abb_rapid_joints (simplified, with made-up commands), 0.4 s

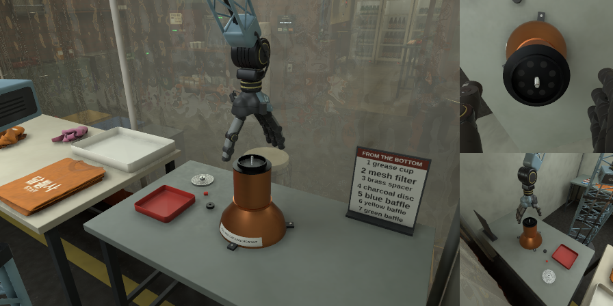R joints 71 55 27 99 -38 36 24, 486 -537 297, 1 0 -100, 69 -72 0, 152, tips 0 -88 177, 30 91 178, 0 90 178, -30 91 178. Torso joints 788. Camera -402 -689 693, 88 22 -42, 22 -97 -3
MoveAbsJ [71.2,54.6,26.9,98.8,-38.5,35.8,23.9], v10, fine, tool0;
g_MoveTo 152.3;
Set_thumb [0.0,-88.5,177.5];
Set_index [30.3,91.5,178.0];
Set_middle [0.0,89.9,178.4];
Set_ring [-30.3,91.1,177.9];
Set_torso [788.4];

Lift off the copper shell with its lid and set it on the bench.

MoveAbsJ [70.7,55.7,26.1,98.4,-38.8,35.0,24.1], v30, fine, tool0;
g_MoveTo 145.8;
Set_thumb [0.0,-84.3,176.2];
Set_index [30.3,82.6,178.3];
Set_middle [0.0,81.7,178.5];
Set_ring [-30.3,82.2,178.2];
